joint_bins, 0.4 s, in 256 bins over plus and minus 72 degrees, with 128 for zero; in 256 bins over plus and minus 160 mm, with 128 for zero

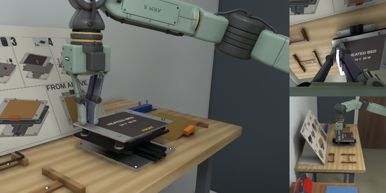R joints -41 108 -91 57 -74 99 73, 435 607 86, 0 0 -100, 45 -89 0, 6. Torso joints 584. Base. Camera -159 628 259, 95 -24 -21, -23 -97 5

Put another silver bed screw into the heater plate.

127 130 123 127 132 125 193 27 128 128 128 128
